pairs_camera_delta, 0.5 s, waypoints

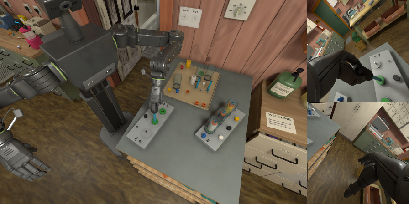R -383 196 466, 4 58 82, 75 53 -41, 81, tips 13 -10 103, 18 89 104, 3 90 105, -11 90 102, -24 88 86. L 3 15 689, 4 58 82, 20 -80 56, 27, tips 13 -19 105, 20 -58 105, 5 -60 105, -9 -36 47, -18 -35 42. Base. Camera 1651, -4 -58 -81

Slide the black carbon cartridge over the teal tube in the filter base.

R: position x=+0 y=+0 z=+0 rotation rx=-0.1 ry=+0.0 rz=+0.0 thumb thumb_x=+0 thumb_y=+0 thumb_z=+0 | L: position x=+0 y=+16 z=+23 rotation rx=-0.1 ry=+0.0 rz=+0.0 grip=-15 thumb thumb_x=+3 thumb_y=-16 thumb_z=-4 index index_x=-1 index_y=+7 index_z=-2 middle middle_x=+0 middle_y=+6 middle_z=-2 ring ring_x=+0 ring_y=+0 ring_z=+0 little little_x=+0 little_y=+0 little_z=+0 | base forward=+0 left=+0 turn_left=+0.0
